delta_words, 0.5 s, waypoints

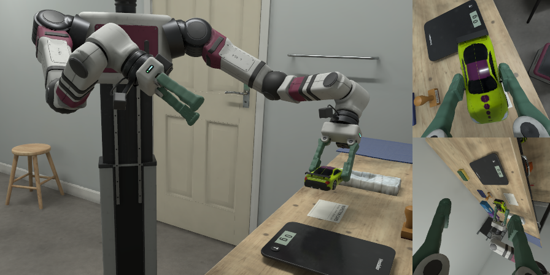R -22 124 743, 80 57 -19, -8 42 91, 100. L 300 286 882, -36 78 -51, -79 4 61, 61. Camera 1295, 1 23 97, 100 -2 0

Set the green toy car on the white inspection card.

R left 1 L right 19 down 49 away 32 tipaway 2 ccw 8 tipleft 2 close 9
